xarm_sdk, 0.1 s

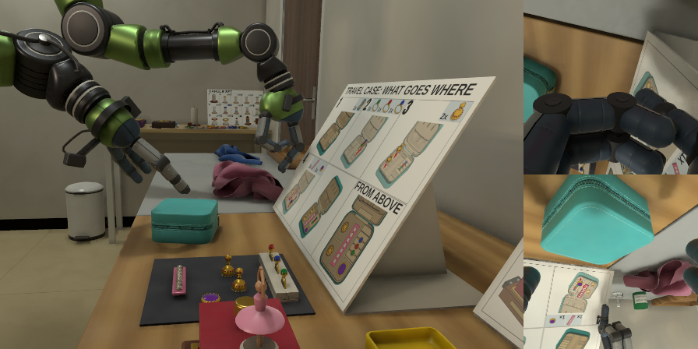R 424 -2 902, 43 48 -77, -74 67 1, 114, tips 0 -66 146, 12 65 147, -12 65 147. L 598 164 907, -17 -24 -96, 93 28 -23, 0, tips 0 28 145, 12 22 98, -12 22 97. Base. Camera 633 -632 1040, -6 98 -20, 100 7 3
right.set_servo_cartesian([424.3, -2.2, 901.6, 179.4, 40.0, -132.8])
right.set_gripper_position(766)
right.move_thumb(0.0, -65.7, 145.8)
right.move_index(11.5, 64.8, 147.1)
right.move_middle(-11.5, 65.2, 146.9)
left.set_servo_cartesian([598.3, 163.8, 907.4, -166.3, 10.4, 109.0])
left.set_gripper_position(0)
left.move_thumb(0.0, 27.6, 145.3)
left.move_index(11.5, 21.7, 97.5)
left.move_middle(-11.5, 21.6, 97.0)
base.move(0.0, 0.0, 0.0)

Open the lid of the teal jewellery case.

right.set_servo_cartesian([414.1, 3.8, 905.4, 179.0, 43.3, -147.6])
right.set_gripper_position(767)
right.move_thumb(0.0, -66.4, 145.3)
right.move_index(11.5, 65.5, 146.9)
left.set_servo_cartesian([598.2, 163.8, 907.2, -166.3, 10.4, 109.0])
left.set_gripper_position(4)
left.move_thumb(0.0, 26.7, 145.7)
left.move_index(11.5, 21.6, 97.9)
left.move_middle(-11.5, 21.5, 97.7)
base.move(0.1, 0.1, 0.0)
